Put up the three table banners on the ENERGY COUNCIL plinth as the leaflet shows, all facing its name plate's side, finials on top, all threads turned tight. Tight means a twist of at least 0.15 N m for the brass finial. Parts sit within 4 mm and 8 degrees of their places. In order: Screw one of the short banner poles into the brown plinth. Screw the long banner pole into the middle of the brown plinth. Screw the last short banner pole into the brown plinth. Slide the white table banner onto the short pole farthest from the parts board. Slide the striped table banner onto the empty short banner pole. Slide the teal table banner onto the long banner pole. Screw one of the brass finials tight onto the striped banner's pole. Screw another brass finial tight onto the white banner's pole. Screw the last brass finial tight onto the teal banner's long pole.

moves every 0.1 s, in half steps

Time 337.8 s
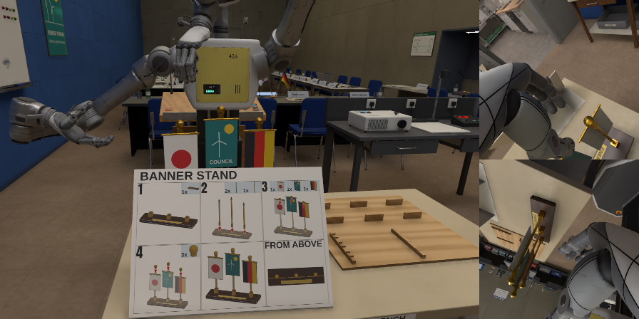C518 R390556502594467492534593516104t509490633i525612635m507613635r489613631e346566587 L463519499500600501529500596045t514480634i525418635m507418635r489418631e554444531

hold
hold
hold
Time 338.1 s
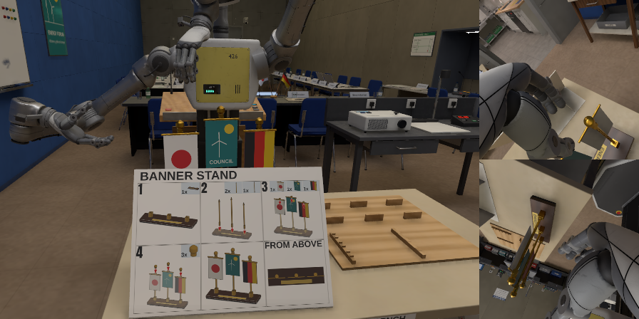C518 R390556502594467492534593516104t509490633i525612635m507613635r489613631e346566587 L463519499500600501529500596045t514480634i525418635m507418635r489418631e554444531

done
